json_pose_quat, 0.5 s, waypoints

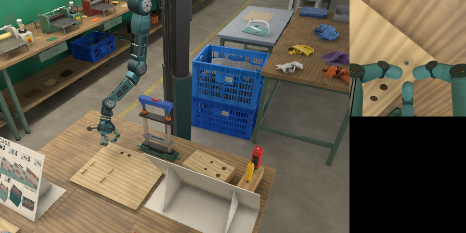R 387 161 55, 0 0 -100, -67 -75 0, 19, tips 0 -18 137, 15 9 136, -16 9 136. Base. Camera 513 1502 1166, -31 -75 -59, -92 39 -2
{"arm": {"position": [0.387, 0.161, 0.055], "rotation": [0.002, 0.934, -0.357, 0.000], "gripper": 0.019, "thumb": [0.000, -0.018, 0.137], "index": [0.015, 0.009, 0.136], "middle": [-0.016, 0.009, 0.136]}, "base": [0.000, 0.000, 0.000]}

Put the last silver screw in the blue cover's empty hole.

{"arm": {"position": [0.388, 0.163, 0.010], "index": [0.014, 0.008, 0.136], "middle": [-0.015, 0.009, 0.136]}}
